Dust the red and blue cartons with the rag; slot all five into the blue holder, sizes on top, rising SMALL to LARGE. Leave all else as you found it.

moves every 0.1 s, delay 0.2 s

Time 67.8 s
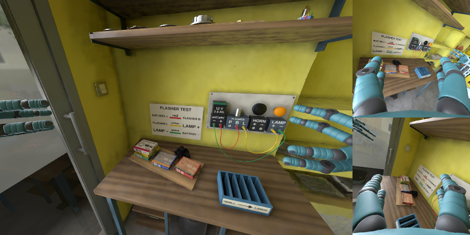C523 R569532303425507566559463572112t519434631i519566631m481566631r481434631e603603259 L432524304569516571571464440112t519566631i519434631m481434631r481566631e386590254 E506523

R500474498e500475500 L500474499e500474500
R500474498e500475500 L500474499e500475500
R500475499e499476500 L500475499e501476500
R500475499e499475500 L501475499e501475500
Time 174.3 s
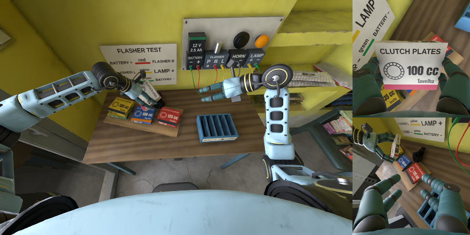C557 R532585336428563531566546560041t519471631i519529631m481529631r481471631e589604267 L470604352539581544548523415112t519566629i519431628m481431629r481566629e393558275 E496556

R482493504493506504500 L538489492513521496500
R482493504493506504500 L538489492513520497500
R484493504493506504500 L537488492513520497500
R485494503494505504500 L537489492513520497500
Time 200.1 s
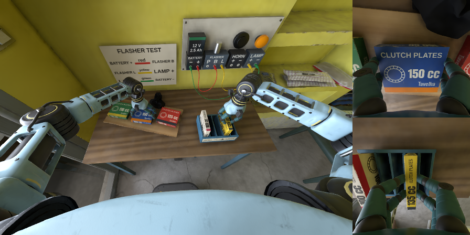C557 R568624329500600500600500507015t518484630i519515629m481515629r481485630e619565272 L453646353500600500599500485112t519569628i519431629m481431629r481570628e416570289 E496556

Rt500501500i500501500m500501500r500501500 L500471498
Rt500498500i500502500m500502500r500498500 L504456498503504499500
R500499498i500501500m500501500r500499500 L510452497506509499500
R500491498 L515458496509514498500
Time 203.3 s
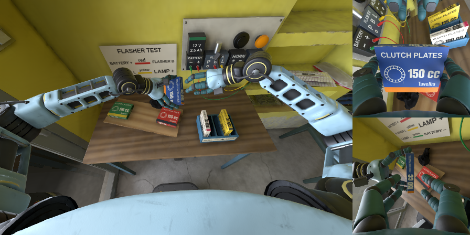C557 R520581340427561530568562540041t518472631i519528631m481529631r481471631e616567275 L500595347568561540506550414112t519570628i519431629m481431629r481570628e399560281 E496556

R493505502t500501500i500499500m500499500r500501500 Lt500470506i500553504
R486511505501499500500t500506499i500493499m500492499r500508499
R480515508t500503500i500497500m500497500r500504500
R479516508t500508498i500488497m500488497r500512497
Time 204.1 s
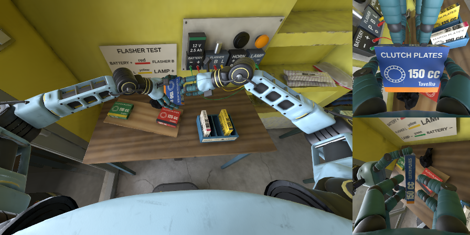C557 R510589344426561530567562541022t518480630i519519629m481518629r481481630e610572281 L499595347568561540506550414112t519570628i519431629m481432629r481570628e399561281 E496556

Ri500505502r500495502
Rt500504501i500497501m500496501r500504501
Rt500505500i500495500m500495500r500506500
Rt500505500m500494500
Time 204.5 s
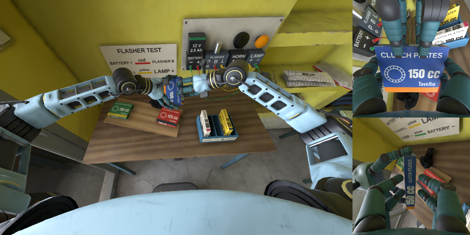C557 R509589345426561530567561541025t518479631i519521631m481520632r481479632e609573282 L499595347568561540506550414112t519570628i519431629m481432629r481570628e399560281 E496556

Rt500501500i500494500m500494500r500502500
Ri500495500m500494500r500501499
Rt500502499i500499499m500498499r500503498
Rt500513495i500485493m500484493r500520492
Rt500523489i500471484m500470483r500535482
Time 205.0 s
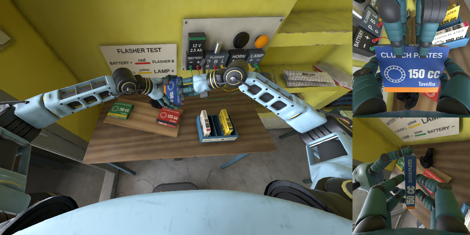C557 R509589345426561530567561541016t518483630i519515630m481515631r481483631e609573282 L500595347568561540506550414112t519570628i519431629m481432629r481570628e399560281 E496556

Rt500529485i500462475m500461474r500542473
hold
Rt500526486m500461473r500540474 Lt500478506i500540506m500539506r500464507
Lt500493503i500513504m500513504r500488504
Lt500501500i500499499m500499499r500501499
Lt500503500i500497498m500497498r500503498
Lt500504499i500495497m500495497r500504497
Lt500511492i500488492m500487492r500513492
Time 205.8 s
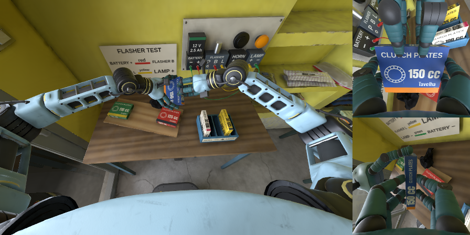C557 R509589345427561530568561541015t518484630i519515630m481515631r481483631e609573282 L500595347568561540506550414112t519572627i519430628m481430628r481572627e399560281 E496556

Lt500508494i500491494m500490494r500510494
Lt500504497i500496498m500496498r500504498
L499499497t500499501r500497502
L490491492t500498502i500501501
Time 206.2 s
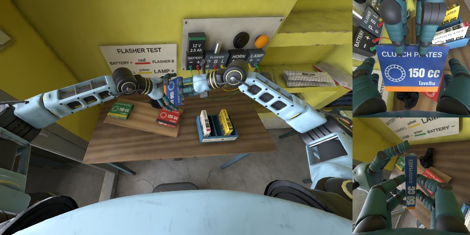C557 R510589345427561530568561541015t518484630i519515630m481515631r481484631e609573282 L499595347568561540506550414112t519581621i519420622m481420622r481582621e399560281 E496556

R501498498500500500500 L479483487499499500500t500498501
R511492494500500499500 L466484488496495501500
R523486490499501497500 L458491491492489502500
R537486488495502491500 L457502498489484503500
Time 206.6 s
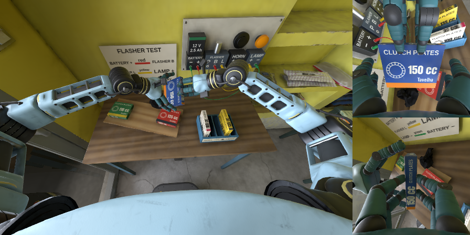C557 R511589344427561530568561541015t518484630i519515630m481515631r481484631e609572281 L493591344567562541508549413112t519579623i519421623m481422624r481579623e394558276 E496556

R546489487492504486500 L460510503488482504500
R550493488490504483500 L463515507487481504500
R552496488489505481500 L464517508486480504500
R552497488489505480500 L464518509486480504500
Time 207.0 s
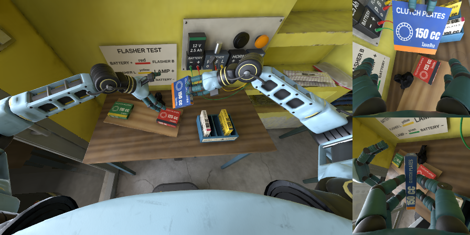C557 R523586341435571528575555535015t518484630i519515630m481515631r481484631e616566277 L481593345558569544521539410112t519579623i519421623m481422624r481578624e390556271 E496556

R552497487489505480500 L464517508487480504500
R552496487489506480500 L464517508487480504500e500494501
R552497488488506480500 L464517508487480505500e501496502
R552497488488506480500 L464517508487480505500e502498503
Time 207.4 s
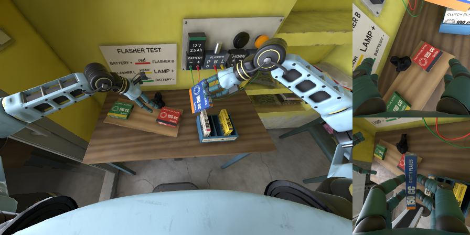C557 R544585336457588521590538523015t518484630i519515630m481515631r481484631e620560274 L466600348543579543544524413112t519579623i519421623m481422624r481578624e388556270 E496556

R552498488488505480500 L464517508487480504500e502499503
R552497488489505480500t500525487i500462474m500461472 L464518508487480504500
R551499488489505480500 L464517509487480504500
R546505489490505482500 L464518508486480505500
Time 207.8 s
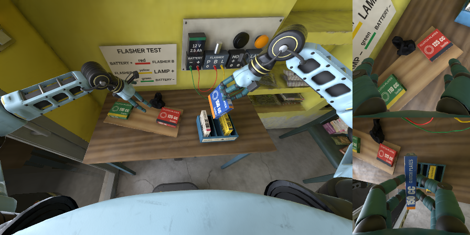C557 R562585332480597510597519513015t518484630i519515630m481515631r481484631e621556272 L453607351529588539563513423112t519579623i519421623m481422624r481578624e389555271 E496556

R537512491492504485500 L464517509486480505500
R524519494494503490500 L464517509487480505500
R512523496 L464517509487480504500i500502501m500502501r500498501
R504518497 L464518508487480504500t500499500i500501500m500501500r500499500
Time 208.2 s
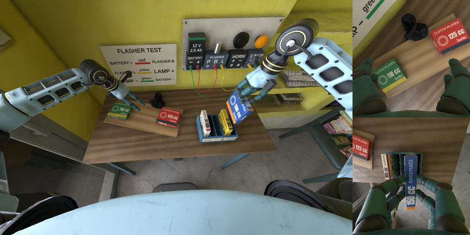C557 R575587330496600502600503507015t518484630i519515630m481515631r481484631e622555271 L442613354518594530577506437112t519579623i519421623m481422624r481578624e391555274 E496556

R500509498500500499500 L464518508487481504500t500499501
L464518508487481504500
L464518509487481504500
L464519509487480505500
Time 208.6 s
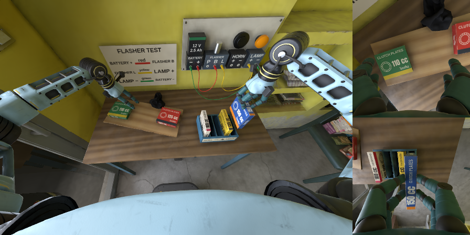C557 R577593329500600500600500506015t518484630i519515630m481515631r481484631e622556270 L429619357508598517590500456112t519578624i519423624m481423624r481577624e395557278 E496556

L466521508488481505500
L475525505492486504500
R500499498 L486527502
L494520500
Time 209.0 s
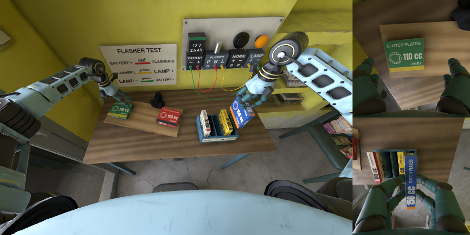C557 R577593329500600500600500506015t518484630i519515630m481515631r481484631e622556270 L417626360502600502598499478112t519578624i519422624m481423624r481577624e404559285 E496556

L498510499500499501500
hold
L500500499
hold
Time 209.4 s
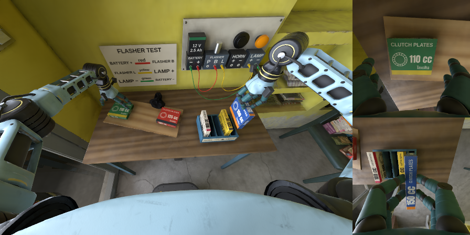C557 R577593329500600500600500506015t518484630i519515630m481515631r481484631e623556269 L415633361500600500598500482112t519578624i519422624m481423624r481577624e406561286 E496556

hold
R500506500502499500500 L500509499
R500513500504499499500t500525488 L501519499
R500521498506500499500 L502525499
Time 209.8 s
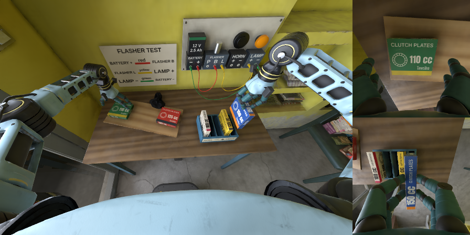C557 R577594329500600501600500507015t518484630i519515630m481515631r481484631e623556269 L415635361500600500598500482112t519578624i519422624m481423624r481577624e407562286 E496556

R500524495507500500500 L501526499
R500525492507500501500 L501524499
R500523492506500501500 L500522498t500495504i500503503m500503503r500497503
R500520494504500500500 L500515498
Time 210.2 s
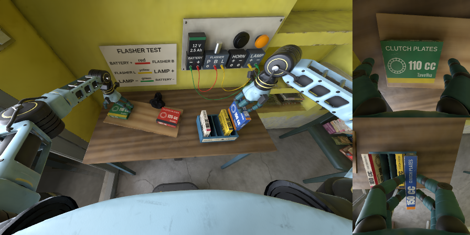C557 R577603328500600509600499507015t518484630i519515630m481515631r481484631e625556264 L415644361500600500598500482112t519578624i519422624m481423624r481577624e410566287 E496556

R500517497 Lt500494504i500503503m500504503r500497503
R500513498501500500500 Lt500492504i500505503m500506503r500494503
R499510498 Lt500496502i500507504m500507504r500493504
R499507497499500500500 Li500507504m500501501r500493504
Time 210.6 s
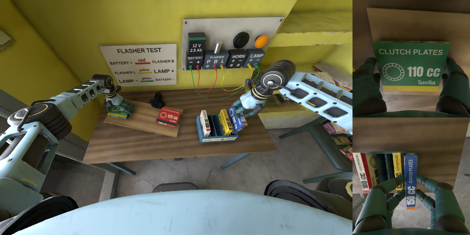C557 R577609328500599511600499507015t518484630i519515630m481515631r481484631e626556262 L415647361500600500598500482112t519572628i519426627m481426627r481574627e412568288 E496556

R499505497498500500500 Lt500496501i500502501m500501500r500499500
R499504499497500500500 Lt500485505i500518506m500518506r500483505
R499505501496500500500 Lt500472507i500537508m500538508r500464507
R499509504495500500500 Lt500463507i500553506m500553506r500449505
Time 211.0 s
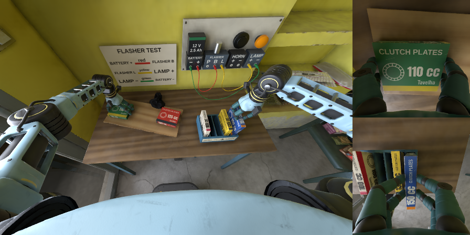C557 R577612327500600509600500507015t518484630i519515630m481515631r481484631e625557262 L415646361500600500598500482112t519569629i519428628m481428628r481569629e412568288 E496556

R499514506495500499500
R499519507495500499500 Li500551505m500551505
R499521506496500499500 Li500551505
R499519503497500500500
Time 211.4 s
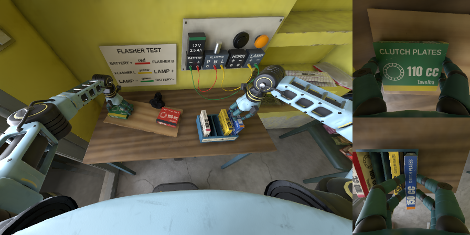C557 R577616329500600503600499507015t518484630i519515630m481515631r481484631e623560266 L415646361500600500598500482112t519567630i519430629m481430628r481567630e412568288 E496556

R499516501498500500500
R499513500
R499509500
Rt500524489m500460471
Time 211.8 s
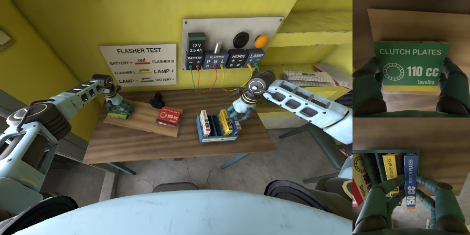C557 R577623330500600500600500507015t518484630i519515630m481515631r481484631e622563268 L415646361500600500598500482112t519567630i519430629m481431628r481567630e412568288 E496556

hold
hold
R499501499t500519492i500469482m500468480r500531483 L499486498
Rt500507498i500489496m500488495r500512496 L500471498500501500500
Rt500499500i500501500m500501500r500499500 L507457498503504499500
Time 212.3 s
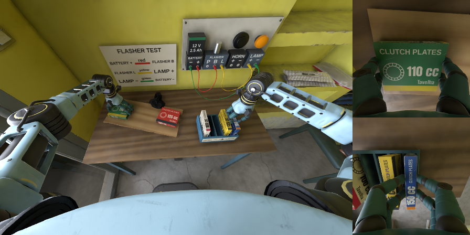C557 R577624330500600500600500507015t518484630i519515630m481515631r481484631e621563268 L415646361500600500598500482112t519567630i519430629m481431628r481567630e411567288 E496556

R499500498t500497500i500503500m500503500r500497500 L515453496505508498500
R499492498 L526459494508513497500
R499482499t500499500i500499500m500499500r500499500 L533469492510516496500
R498471499t500497500i500501499m500501499r500497500 L537477490512518496500
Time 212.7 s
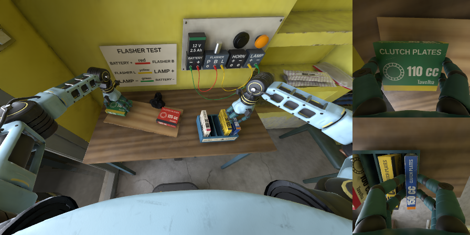C557 R577624330500600500600500507020t518482630i519518631m481518631r481482631e622563268 L418633361501600504597500476112t519567630i519430629m481431628r481567630e403561284 E496556

R498464499t500496500i500504500m500505500r500495500 L538481490513519496500
R495462499501499502500i500505500 L539482490513520496500
R491461500502499504500t500496501i500505501m500506500r500495500 L539483491512520496500
R482464502504498507500e500491504 L538483491512519496500
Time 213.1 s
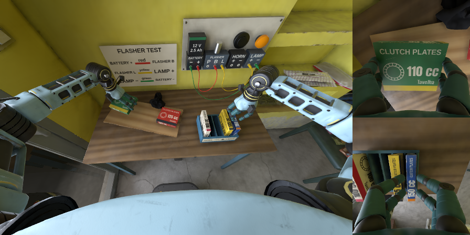C557 R577614330500600500600500507025t518479630i519520631m481520631r481479631e622560268 L431625358506598518590502456112t519567630i519430629m481431628r481566630e396559278 E496556

R475469503505497510500t500498501i500503500 L538483492512519495500t500466505m500551505r500454504e493497493
R469475504507497513500i500502500 L538483492513519495500e494497494
R466480504508497515500t500498500i500502500m500501500r500499500 L538483491513519495500e495497495
R464483505508496516500 L538483491513520496500
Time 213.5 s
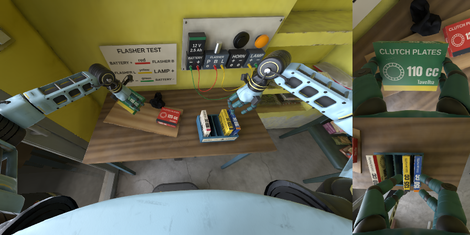C557 R569601332489599506599510510033t518475631i519525631m481525631r481475631e622558269 L446618356518593531576507435112t519566630i519430629m481430628r481566630e393558276 E496556

R464484505508496516500i500502500m500501500r500499500 L538483491513520496500
R463485505508496516500m500501500 L538483492513520496500
R464485505509496516500t500499500m500502500r500499500 L538483492513519496500
R464485505509496516500r500499500 L538483492513519496500
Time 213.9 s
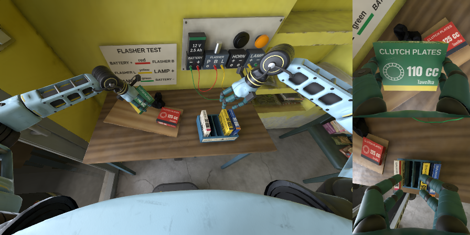C557 R557596334473595513596524516036t518474631i519526631m481526631r481474631e622558270 L458613354528588539561514422112t519566630i519430629m481430628r481566630e392557275 E496556

R464485505509496516500t500499500i500501500r500499500 L538484492513519496500
R464485505509496516500r500499500 L538484492512519495500
R463486505509496516500t500499500i500501500m500501500r500499500 L537484492513519496500
R463486505509497516500r500499500 L537483492513519496500
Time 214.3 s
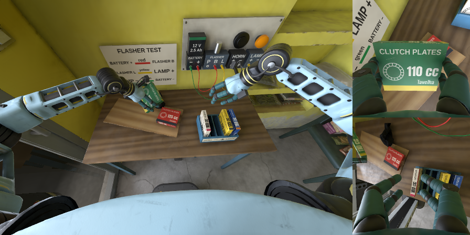C557 R545591336456587521589539523038t518473631i519527631m481527631r481473631e621560271 L472608352542580544543525413112t519566630i519430629m481431628r481566630e393558275 E496556

R464486505509497515500t500499500i500501500m500501500r500498500 L537483492513519496500
R465486505509497515500r500499500 L537483492513520496500
R467487504508496515500t500499500i500501500m500501500r500499500 L537484493513519496500
R469488504507497514500i500501500 L534485493512518496500
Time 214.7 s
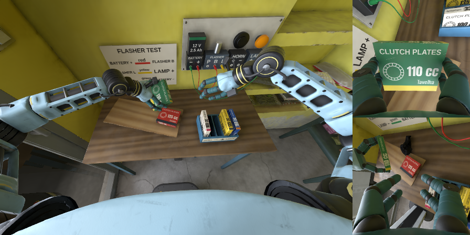C557 R532586338440576527580552531039t518472631i519528631m481528631r481472631e619563273 L485602350555571544524537410112t519566630i519430629m481431628r481566630e395559278 E496556

R473489503507497512500 L530487494510515496500
R482493502 L519490495507510497500
R491496500503499504500
hold
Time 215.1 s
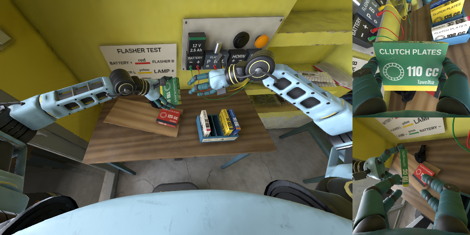C557 R520581340428562530569561540041t518471631i519529631m481529631r481472631e617566275 L498597348567562540507549413112t519566630i519430629m481431628r481566630e398561280 E496556

L500499498t500466505i500550505r500455504
hold
hold
R493505502t500502499i500496499m500496499r500504499
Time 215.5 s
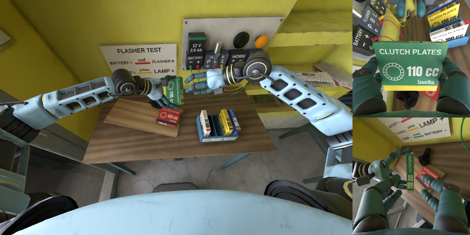C557 R520581340427561531568561540041t518471631i519529631m481529631r481472631e617566275 L498596347568561540506550414112t519566630i519430629m481430628r481566630e399561280 E496556

R486511505t500507499i500489498m500489498r500511498
R480515508500500501500t500505499i500493499m500493499r500507499
R479516508t500512497i500482495m500482495r500518495
R480515507t500502500i500498500m500498500r500502500
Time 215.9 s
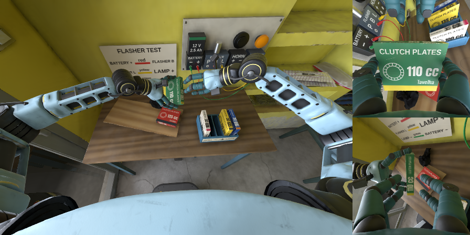C557 R516584342427561530568561540029t518476630i519522630m481522630r481478630e614568278 L498596347568561540506550414112t519566630i519430629m481430628r481566630e399561280 E496556

R482513506500500500500t500508499i500488497m500488497r500512497
R488509504t500495502i500508503m500509503r500491503
Rr500490503
Rt500501502i500506503m500506503r500497504
